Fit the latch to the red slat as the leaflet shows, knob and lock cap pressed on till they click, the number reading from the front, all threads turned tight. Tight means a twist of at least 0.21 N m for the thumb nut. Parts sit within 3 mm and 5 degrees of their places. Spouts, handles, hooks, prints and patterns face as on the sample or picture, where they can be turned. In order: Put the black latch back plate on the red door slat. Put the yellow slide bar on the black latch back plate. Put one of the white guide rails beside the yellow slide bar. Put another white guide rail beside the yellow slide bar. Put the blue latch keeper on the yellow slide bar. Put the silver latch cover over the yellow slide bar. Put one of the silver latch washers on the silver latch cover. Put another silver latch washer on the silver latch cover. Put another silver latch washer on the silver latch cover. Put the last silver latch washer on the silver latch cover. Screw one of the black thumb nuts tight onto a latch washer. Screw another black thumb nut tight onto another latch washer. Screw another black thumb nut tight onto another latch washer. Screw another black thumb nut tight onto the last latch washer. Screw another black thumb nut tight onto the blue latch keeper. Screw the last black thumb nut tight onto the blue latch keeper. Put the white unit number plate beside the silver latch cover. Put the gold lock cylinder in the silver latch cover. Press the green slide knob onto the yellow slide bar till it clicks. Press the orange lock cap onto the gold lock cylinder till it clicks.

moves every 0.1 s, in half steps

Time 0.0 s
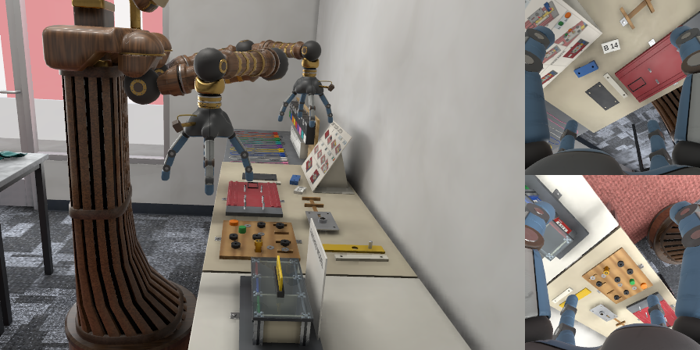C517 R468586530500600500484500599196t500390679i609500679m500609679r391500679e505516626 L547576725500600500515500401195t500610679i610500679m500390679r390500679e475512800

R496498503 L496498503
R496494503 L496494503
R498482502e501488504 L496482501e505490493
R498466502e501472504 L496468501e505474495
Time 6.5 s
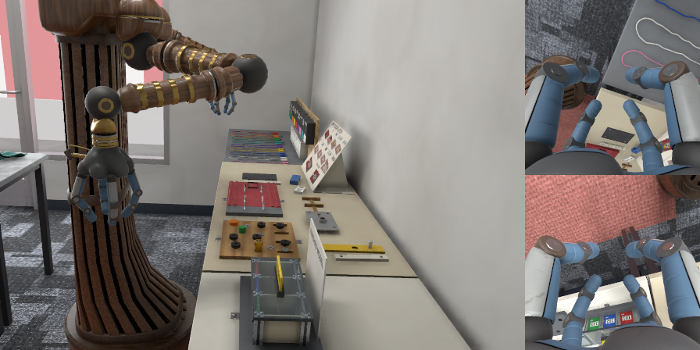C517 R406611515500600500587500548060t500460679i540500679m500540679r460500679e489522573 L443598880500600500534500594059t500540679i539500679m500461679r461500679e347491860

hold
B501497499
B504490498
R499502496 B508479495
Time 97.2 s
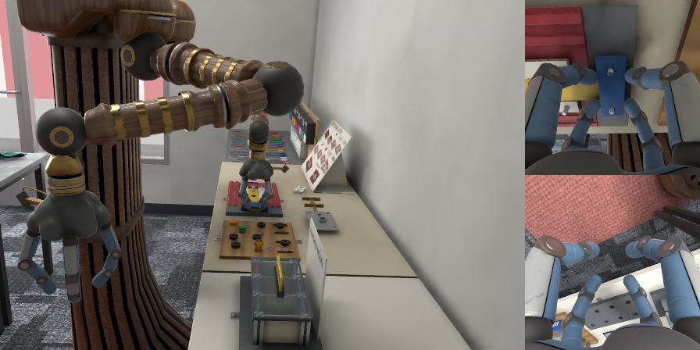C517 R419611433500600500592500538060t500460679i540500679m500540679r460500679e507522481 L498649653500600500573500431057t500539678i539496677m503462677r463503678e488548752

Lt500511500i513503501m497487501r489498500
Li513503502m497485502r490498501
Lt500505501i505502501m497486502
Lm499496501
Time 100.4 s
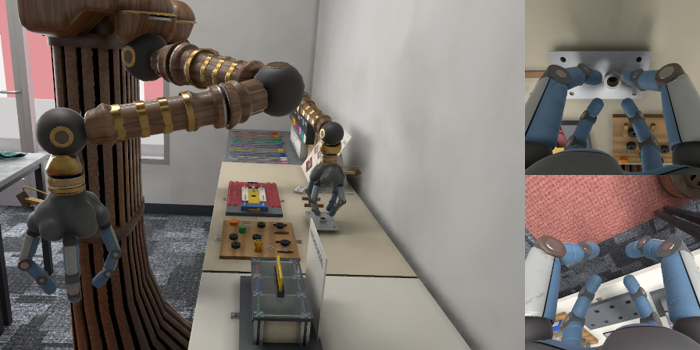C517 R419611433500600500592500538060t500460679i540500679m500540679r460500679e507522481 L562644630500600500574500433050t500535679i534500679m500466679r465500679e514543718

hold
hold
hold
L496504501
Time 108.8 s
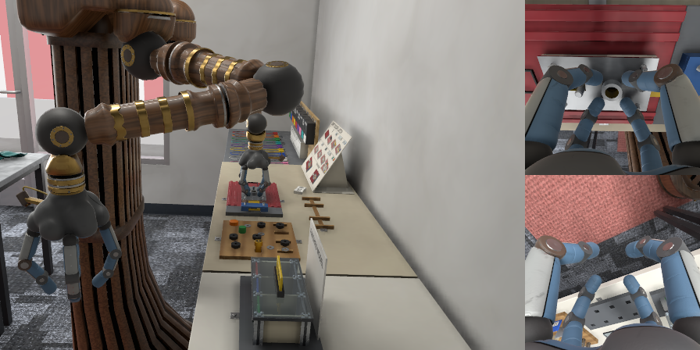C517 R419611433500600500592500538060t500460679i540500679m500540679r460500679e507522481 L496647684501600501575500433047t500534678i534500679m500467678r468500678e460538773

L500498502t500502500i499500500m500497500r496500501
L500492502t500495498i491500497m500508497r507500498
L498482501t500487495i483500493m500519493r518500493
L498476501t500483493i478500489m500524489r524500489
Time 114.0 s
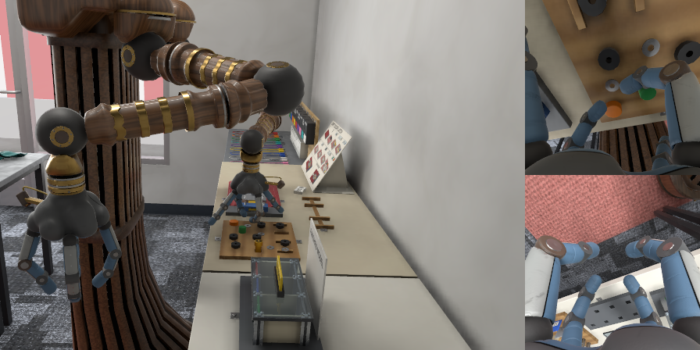C517 R419611433500600500592500538060t500460679i540500679m500540679r460500679e507522481 L493651615500600500555500416033t500527663i641500662m500474663r357500660e506563717

Lt500499500i503500497r496500496
Li503500497
Li503500497
L499502504i507500494
L499508504
L499516504i508500493
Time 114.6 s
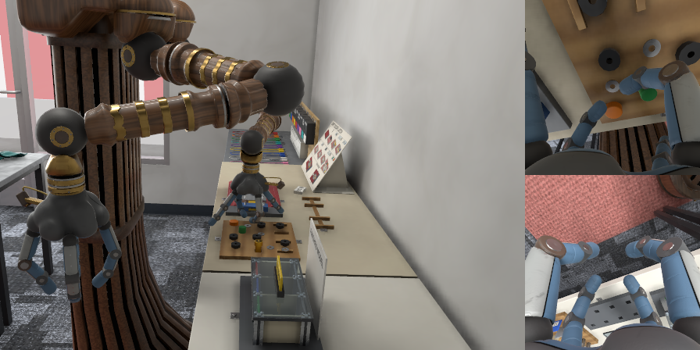C517 R419611433500600500592500538060t500460679i540500679m500540679r460500679e507522481 L493652615500600500555500416033t500527663i643500660m500474663r357500660e506564717

L498520501i503500497
L498520501
L498518501
L498514501500500498500
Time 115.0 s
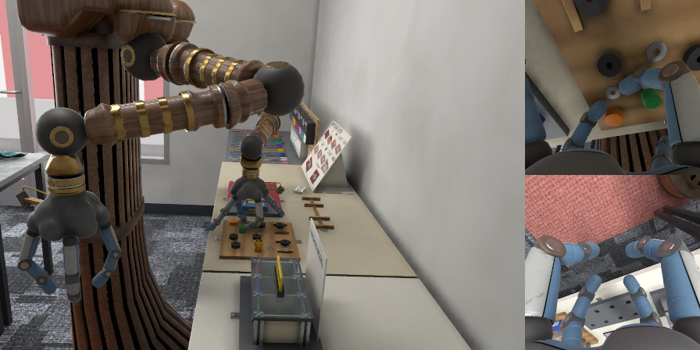C517 R419611433500600500592500538060t500460679i540500679m500540679r460500679e507522481 L493656615500600500555500416033t500527663i646500657m500474663r357500660e505565716

L498508501
L498504501
hold
Lm500499500
hold
Lm500500501r497500497
Lt500496501m500504501
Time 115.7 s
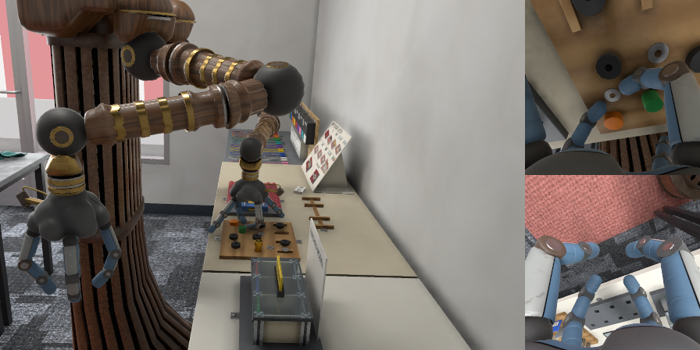C517 R419611433500600500592500538060t500460679i540500679m500540679r460500679e507522481 L493657615500600500555500416033t500526662i646500657m500474662r357500661e505566716

hold
Lt500496500m500505500
Lt500495500m500505500
Lm500505500
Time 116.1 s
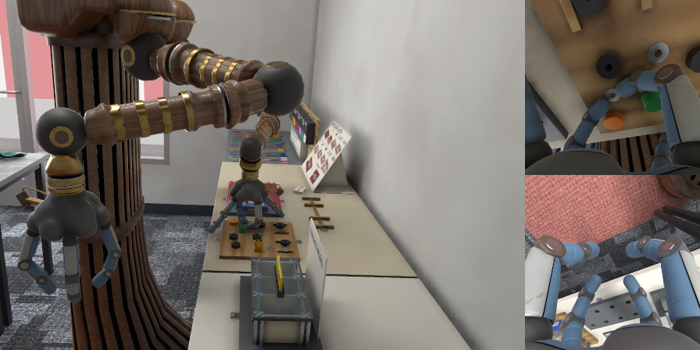C517 R419611433500600500592500538060t500460679i540500679m500540679r460500679e507522481 L493657615500600500555500416020t500520662i646500657m500480662r358500661e505566716

Lt500496500m500505500
Lt500496500m500504500
Lt500500501m500501500
Lt500498498i497500503m500503497r498500498
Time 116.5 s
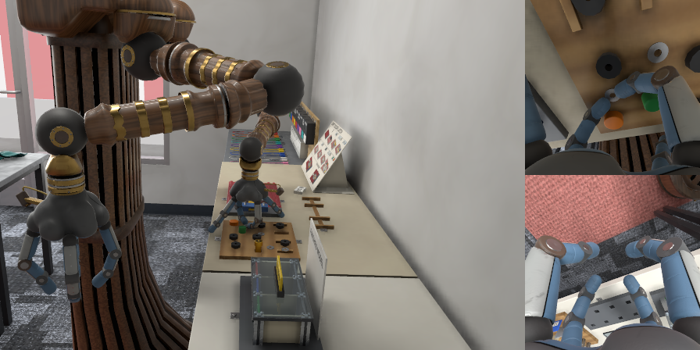C517 R419611433500600500592500538060t500460679i540500679m500540679r460500679e507522481 L493657615500600500555500416015t500518663i646500657m500482663r358500661e505566716

Lt500496497i493500506m500506496r502500502
L499496504i493500506r505500504
L499488504i492500506r506500505
L498482501t500497498i492500506r506500504
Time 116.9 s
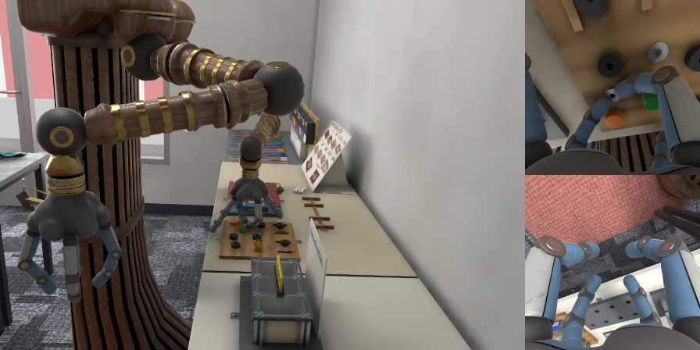C517 R419611433500600500592500538060t500460679i540500679m500540679r460500679e507522481 L493656615500600500555500416015t500517663i638500664m500482663r364500666e505565716

L498480501i492500506r505500504
L499476506i492500505r504500503
L500472515i493500505r505500503
L502470532i494500504r501500501
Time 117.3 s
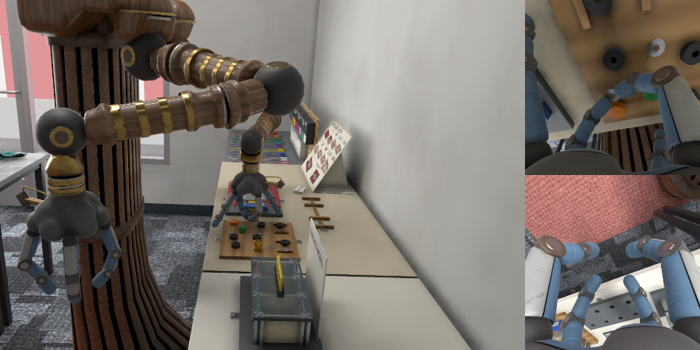C517 R419611433500600500592500538060t500460679i540500679m500540679r460500679e507522481 L494650617500600500555500416015t500517663i629500671m500482663r370500670e506563718

L504472550i495500503r501500500e485478550
L506476574i498500501r502500501
L508480591
L509484601i499500500r504500502
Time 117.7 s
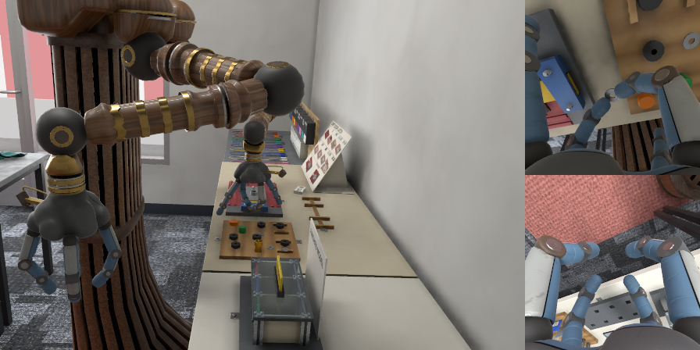C517 R419611433500600500592500538060t500460679i540500679m500540679r460500679e507522481 L496645634501600500554499416015t500517663i625500673m500482663r372500671e501555733

L512488606
L512490608i498500501r504500502
L512488608i497500501r504500502
L512488608e432444582
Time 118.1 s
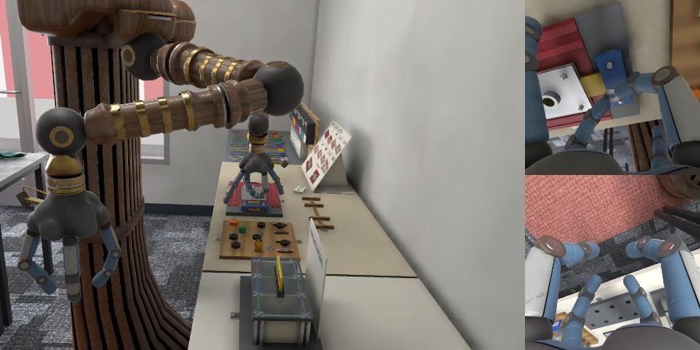C517 R419611433500600500592500538060t500460679i540500679m500540679r460500679e507522481 L499643658501600500554499416015t500517663i622500674m500482663r377500673e488543754

L511488610e428444572
L511488610501500502500e429438567
L512488608
L512488606
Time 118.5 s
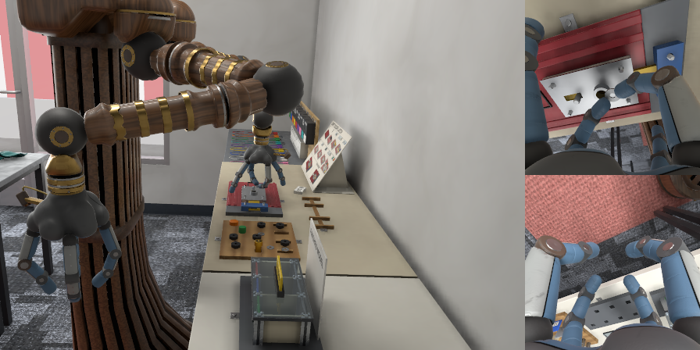C517 R419611433500600500592500538060t500460679i540500679m500540679r460500679e507522481 L501640681500600500554500416015t500517663i621500674m500482663r378500674e471530769

L512490606
L510494598
L507500584
L505510567
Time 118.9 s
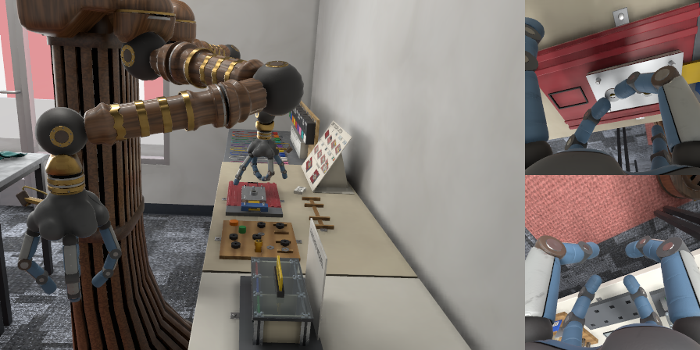C517 R419611433500600500592500538060t500460679i540500679m500540679r460500679e507522481 L504640701499600500554500416015t500517663i621500674m500482663r378500674e457518777

L505518547
L503524528
L499528512
L497522503
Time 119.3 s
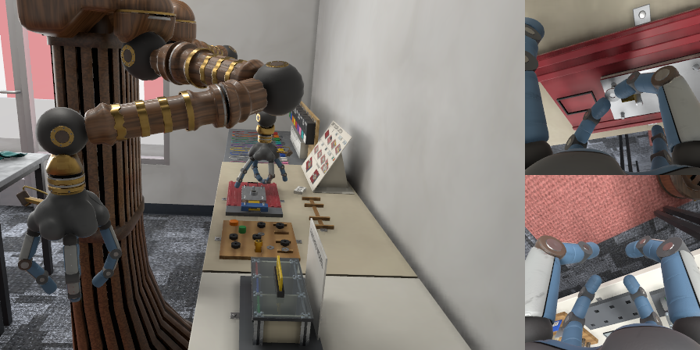C517 R419611433500600500592500538060t500460679i540500679m500540679r460500679e507522481 L504646707499600500554501416015t500517663i621500674m500482663r378500674e454519779

L498508500
hold
hold
L498500500
L498504500499500498500
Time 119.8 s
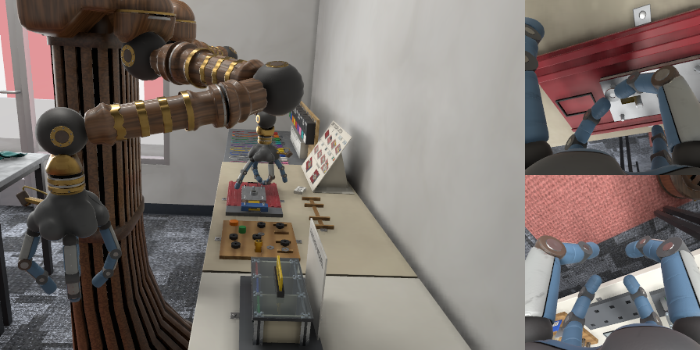C517 R419611433500600500592500538060t500460679i540500679m500540679r460500679e507522481 L505646706500600500554500416015t500517663i621500674m500482663r378500674e454520778

L498510500
L498516500
L498520500
L498518500
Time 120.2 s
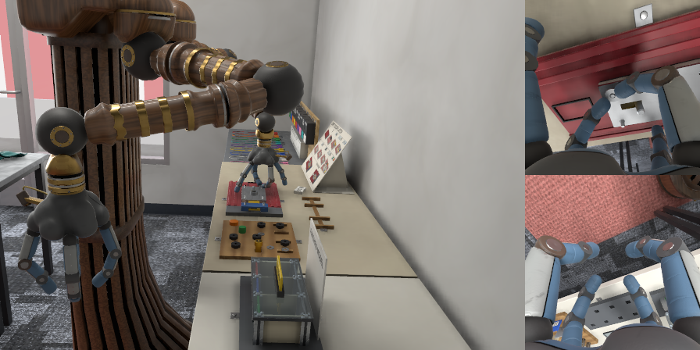C517 R419611433500600500592500538060t500460679i540500679m500540679r460500679e507522481 L504650706500600500554500416015t500517663i621500674m500482663r378500674e454523778

L498512501
L498506501
hold
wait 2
Lt500498499m500503498
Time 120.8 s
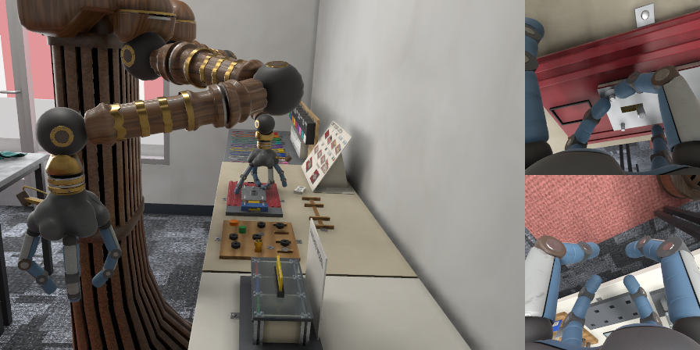C517 R419611433500600500592500538060t500460679i540500679m500540679r460500679e507522481 L504651706500600500554500416015t500517663i621500674m500482663r378500674e454525778

Lt500499500m500501500
Lt500501500m500499500
Lt500502500m500498500
Lt500503500m500497500
